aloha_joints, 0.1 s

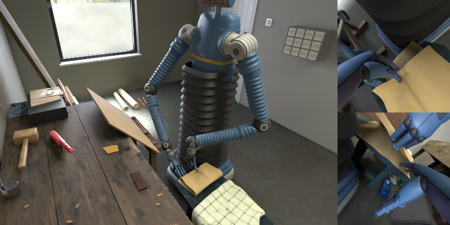R joints 34 19 -108 70 -24 3 59, 340 83 326, 1 21 -98, 8 97 21, 116, tips 16 -20 141, 26 154 118, 4 172 118, -17 156 119. L joints -15 21 -35 100 7 -76 -52, 262 204 416, -1 62 -78, -1 78 62, 0, tips 14 -36 143, 24 -45 142, 6 -48 143, -9 -35 59. Torso joints 446. Camera 1142 1066 1569, -51 -71 -48, -81 58 1
[-0.262, 0.373, -0.603, 1.742, 0.121, -1.328, -0.903, 0.00, 0.014, -0.036, 0.143, 0.024, -0.045, 0.142, 0.006, -0.048, 0.143, -0.009, -0.035, 0.059, 0.586, 0.338, -1.881, 1.221, -0.417, 0.057, 1.024, 1.00, 0.016, -0.020, 0.141, 0.026, 0.154, 0.118, 0.004, 0.172, 0.118, -0.017, 0.156, 0.119, 0.446]

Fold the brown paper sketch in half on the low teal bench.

[-0.261, 0.373, -0.603, 1.742, 0.121, -1.329, -0.903, 0.00, 0.015, -0.044, 0.143, 0.023, -0.042, 0.141, 0.006, -0.043, 0.140, -0.009, -0.035, 0.060, 0.580, 0.321, -1.887, 1.222, -0.410, 0.019, 1.030, 1.00, 0.015, -0.020, 0.142, 0.026, 0.152, 0.120, 0.004, 0.172, 0.118, -0.017, 0.155, 0.119, 0.446]
